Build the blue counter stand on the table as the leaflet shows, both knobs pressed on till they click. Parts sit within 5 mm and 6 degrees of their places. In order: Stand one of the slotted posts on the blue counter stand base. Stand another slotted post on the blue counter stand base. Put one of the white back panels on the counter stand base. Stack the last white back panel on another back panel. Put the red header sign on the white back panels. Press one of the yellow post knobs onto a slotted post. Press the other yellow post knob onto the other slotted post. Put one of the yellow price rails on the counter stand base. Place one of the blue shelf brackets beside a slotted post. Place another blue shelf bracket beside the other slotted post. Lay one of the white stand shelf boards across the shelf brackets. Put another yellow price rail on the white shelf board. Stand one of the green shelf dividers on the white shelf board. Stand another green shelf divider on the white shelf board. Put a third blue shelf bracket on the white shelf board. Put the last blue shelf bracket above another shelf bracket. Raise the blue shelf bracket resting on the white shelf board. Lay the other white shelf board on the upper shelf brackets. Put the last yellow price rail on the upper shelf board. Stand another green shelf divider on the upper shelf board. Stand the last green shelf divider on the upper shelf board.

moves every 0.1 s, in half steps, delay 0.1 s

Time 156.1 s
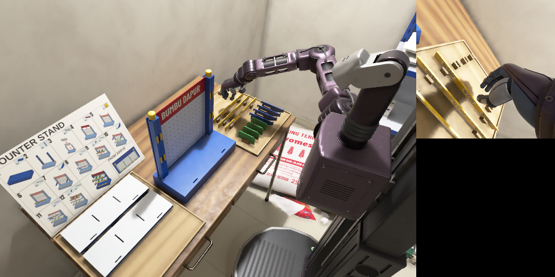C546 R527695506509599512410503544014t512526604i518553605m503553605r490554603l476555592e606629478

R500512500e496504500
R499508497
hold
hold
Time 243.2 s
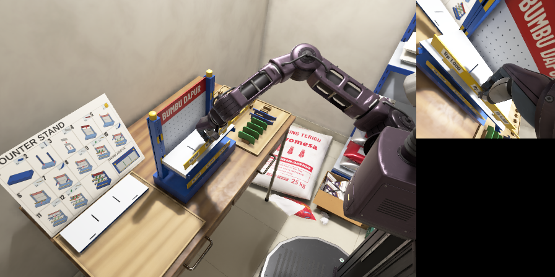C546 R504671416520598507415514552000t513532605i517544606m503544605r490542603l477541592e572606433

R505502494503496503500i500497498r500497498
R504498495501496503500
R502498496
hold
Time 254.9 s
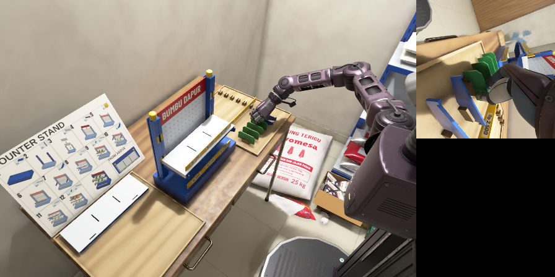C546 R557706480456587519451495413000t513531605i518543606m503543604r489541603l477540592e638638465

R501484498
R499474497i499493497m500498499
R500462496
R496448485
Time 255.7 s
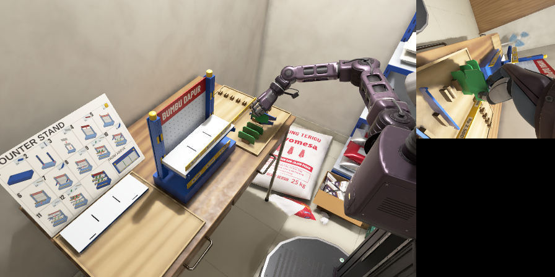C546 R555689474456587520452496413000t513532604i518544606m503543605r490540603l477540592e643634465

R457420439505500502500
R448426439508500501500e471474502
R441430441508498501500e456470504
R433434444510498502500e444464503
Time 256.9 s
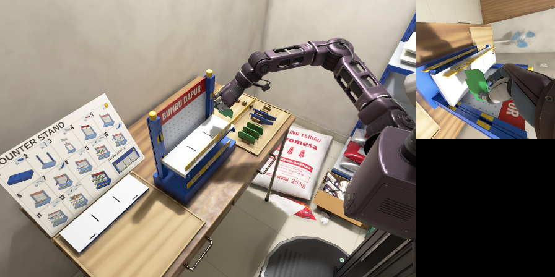C546 R512656443451578539453514413000t513532604i518544606m503543605r490540603l477540592e609614461

R436524447513500506500
R461534456509500504500
R480536467505498502500
R495528482
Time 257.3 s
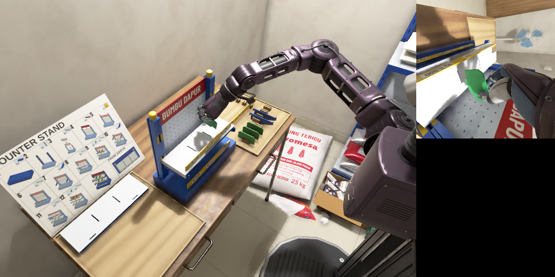C546 R500661434449574544452519414000t513532604i518544606m503543605r490540603l477540592e595612455

R501520492
R502512496
R501506498
R501502498
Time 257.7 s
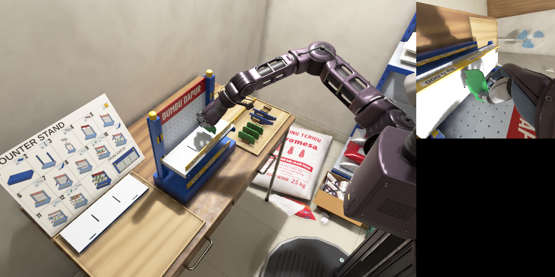C546 R500665432449574544453519414000t513532604i518544606m503543605r490540603l477540592e593614454

hold
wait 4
R503500499
hold
hold
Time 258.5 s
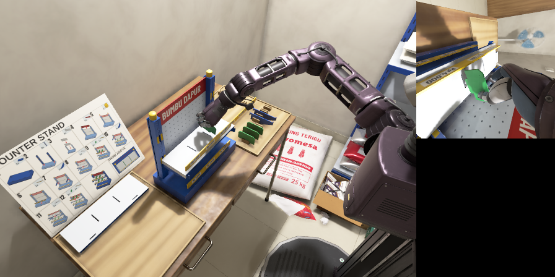C546 R500665433449574544453519414000t513532604i518544606m503543605r490540603l477540592e593614454

hold
R499508497504498502500
R499518497506494505500
R499518497505494504500
R499510497
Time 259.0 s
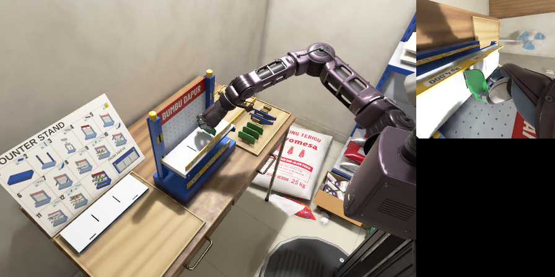C546 R499667433447572545454520413000t513532604i518544606m503543605r490540603l477540592e593615454

R500504496e498498499
R499504493e497494497
R497502492
R496502494
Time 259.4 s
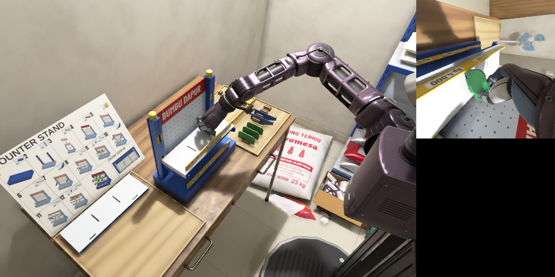C546 R499669432446571544455520413000t513532604i518544606m503543605r489541603l477540592e592616454

R496502494
R499502493
R500502496
R502502496498500499500
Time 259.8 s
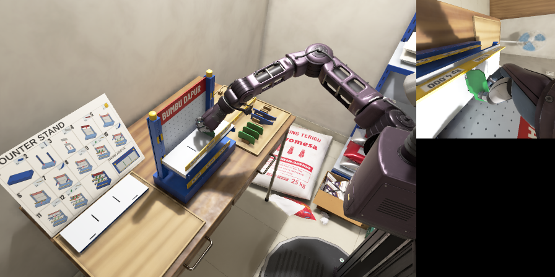C546 R498670431446571544455520413000t513532604i518544606m503543605r489541603l477540592e591616454

R504502500495500498500
R505500502491502496500
R505500502
hold
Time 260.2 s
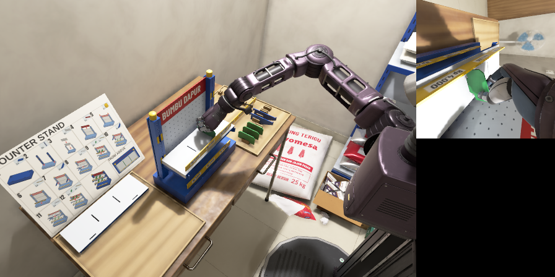C546 R499670432447574542455517412000t513532604i518544606m503543605r490540603l477540592e592617454

hold
hold
R503500499492500499500
R505502502483500499500
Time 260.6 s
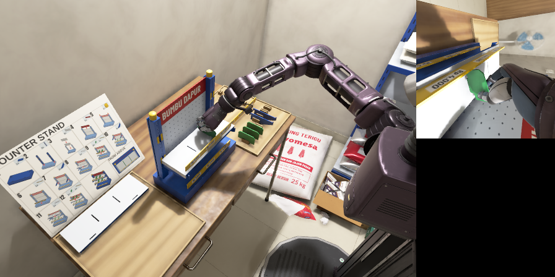C546 R499670432448575541455517412000t513532604i518544606m503543605r490540603l477540592e592617454

R504504506478500495500
R499504506480500491500
R497506503484500491500
R496506498492500494500
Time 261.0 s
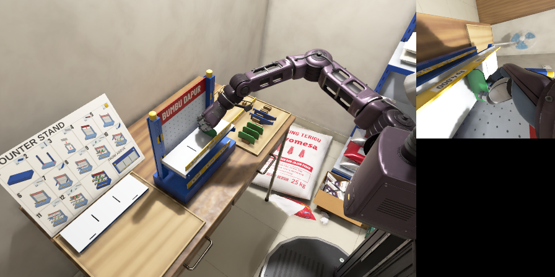C546 R500672433451582530455506411000t513532604i518544606m503543605r490540603l477540592e593621456

R496504498499500497500
R497502501
hold
hold
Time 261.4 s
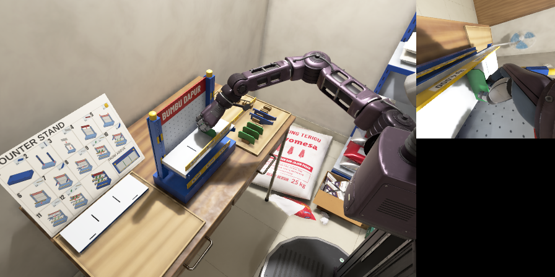C546 R499672433453584528455505411000t513532604i518544606m503543605r490540603l477540592e592623455

R498502499
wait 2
Rt500505498i500496499m500499500r500499500
Rt500501500i500500501m500499500r500499500
Rt500498500i500502500m500502500r500502500l500502500
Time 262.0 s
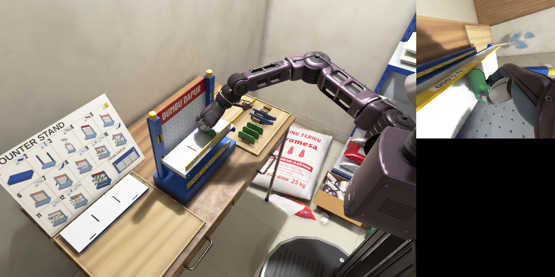C546 R499672433453584528455505411000t513532604i518544606m503543605r490540603l477540592e592623455

Rt500496500i500506501m500505500r500505500l500504500
Rt500493500i500510499m500509500r500515501l499514501
Rt500493500i500508498r500511500l499512500
Rt500498500i500506498
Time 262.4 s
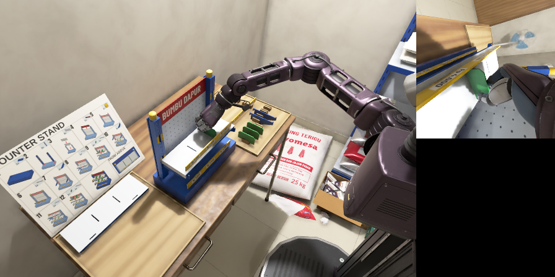C546 R499673433453584529455506411007t513528604i518548607m503547605r489546603l477545592e592623455

Ri500502500r500502499l501504499
hold
R501496498m500501500
R501494498l500501500
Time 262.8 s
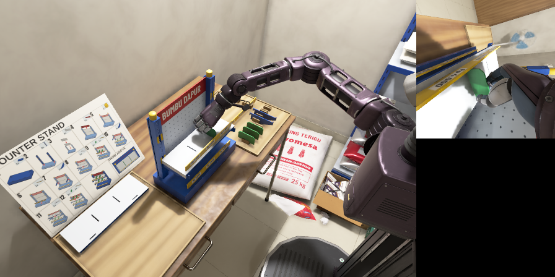C546 R499673433453584529455506411014t513526604i518553606m503552605r489553603l477554592e592623455

R501490498
R501482498
R501472498
R502466496
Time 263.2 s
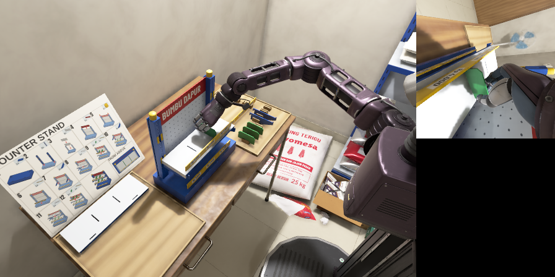C546 R499671434453583529455506411014t513526604i518553606m503553605r489553602l477555592e592623455

R502468496
R502474496e501484498
R501484498e499484497
R499492497e501492498
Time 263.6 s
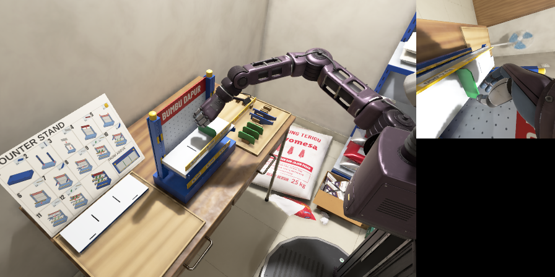C546 R499665433453583529455506411014t513526604i518553606m503553605r489553602l477555592e592620455

hold
hold
hold
R516486509499500497500
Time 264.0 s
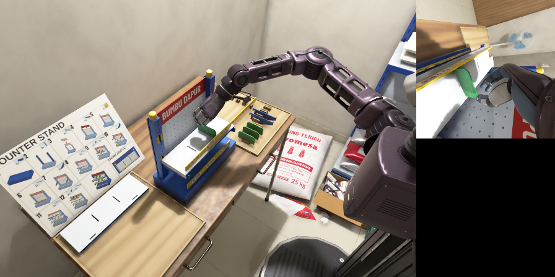C546 R499664434453583529455506411014t513526604i518553606m503553605r489553602l477555592e592619455

R532478521498500495500
R555480543498502495500
R573494557498502495500
R583510564498502495500
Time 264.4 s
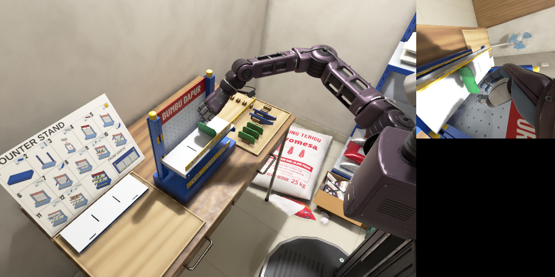C546 R505661438455585528455506411014t513526604i518553606m503553605r489553602l477555592e598618458

R585526560499502493500e582516528
R585542554499502493500e582518524
R582554546499502493500
R578568537498502495500
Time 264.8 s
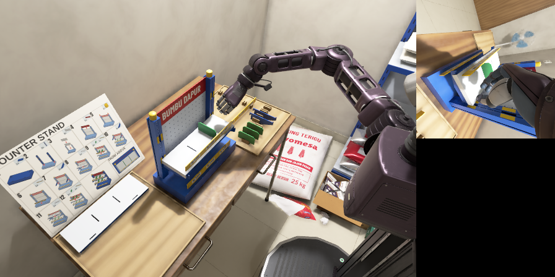C546 R522666451459587528454506411014t513526604i518553606m503553605r489553602l477555592e614622464

R570578529498502495500
R559586516
R548590506500502496500
R531580499
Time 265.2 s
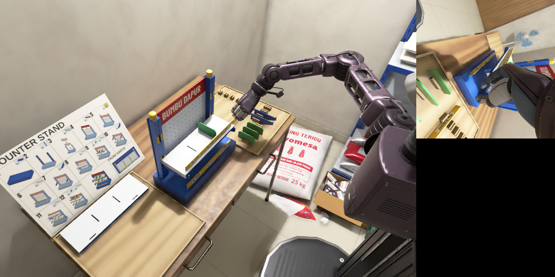C546 R536681458462589527453507412014t513526604i518553606m503553605r489553602l477555592e627629466

R516562498e502516501
R504538495
R500520496
R501512498
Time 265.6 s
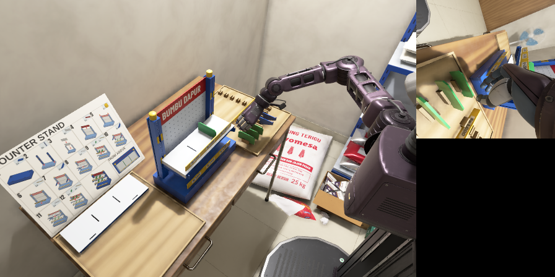C546 R541695458463589527453507412014t513526604i518553606m503553605r489553602l477555592e628633466

R500508500
hold
hold
hold
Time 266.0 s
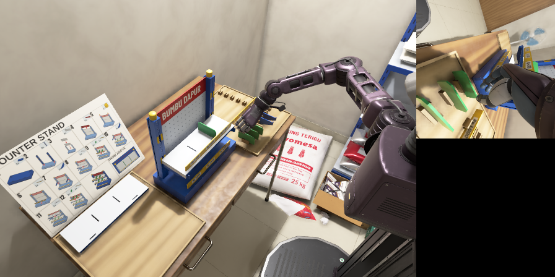C546 R541697458463589527453507412014t513526604i518553606m503553605r489553602l477555592e628634466

R501514498
R501528498
R501536498
R501532498
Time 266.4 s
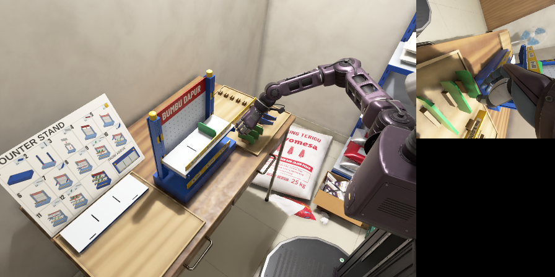C546 R541700458463589527453507412014t513526604i518553606m503553605r489553602l477555592e627635466

R501528498
R501524498
R499516497
R499510497
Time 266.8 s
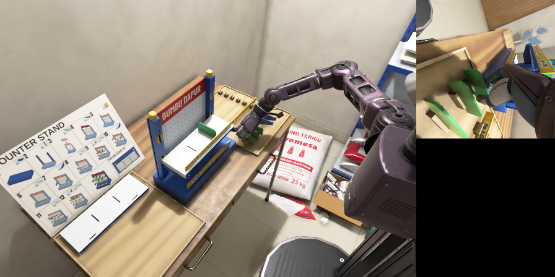C546 R541706458463589527453507412014t513526604i518553606m503553605r489553602l477555592e626637466

hold
R501500498
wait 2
Rt499505500i500494500m500496501r500494500l500496500
hold
Rt500505500i500493499m500495500r500494500l500495500
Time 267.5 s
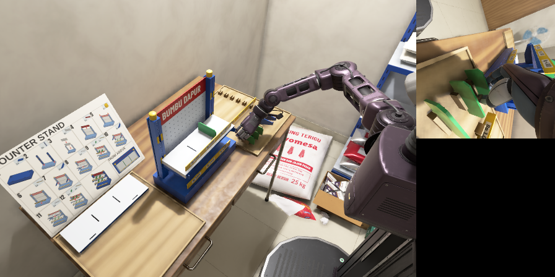C546 R541707458463589527453507412012t513527605i518552606m503552605r489552603l477554592e626638466

Rt500505500i500499499m501494499r500494499l500495500
Rt500505500m500494500r500494500l500495500
Rt500505500m500495500l500495500
Rt500503499i500498500m500501500r500497500l500495500
